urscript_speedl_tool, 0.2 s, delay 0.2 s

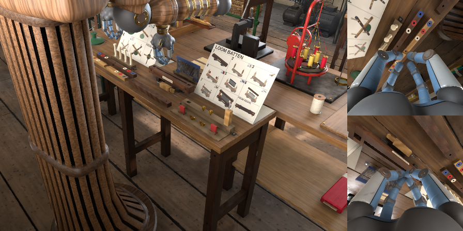R -44 804 1705, 5 100 8, -60 -4 80, 6, tips 0 -13 177, 12 0 177, 0 12 177, -12 0 177. L -354 729 1906, 0 100 0, 55 0 -83, 23, tips 0 22 179, 21 0 178, 0 -21 178, -21 0 178. Base. Camera 1821, 1 57 82, 100 -1 0

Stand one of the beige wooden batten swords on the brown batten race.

speedl(in_tool([0.044, -0.055, 0.036, -0.27, -0.71, 0.71]), a=5) # right
rq_move(252) # right
set_thumb([0.000, 0.000, 0.000]) # right
set_index([0.000, 0.000, 0.000]) # right
set_middle([0.000, 0.000, 0.000]) # right
set_ring([0.000, 0.000, 0.000]) # right
speedl(in_tool([0.000, -0.002, 0.001, 0.00, 0.00, 0.00]), a=5) # left
rq_move(224) # left
set_thumb([0.000, 0.000, 0.000]) # left
set_index([0.000, 0.000, 0.000]) # left
set_middle([0.000, 0.000, 0.000]) # left
set_ring([0.000, 0.000, 0.000]) # left
set_base([0.000, 0.000, 0.00])
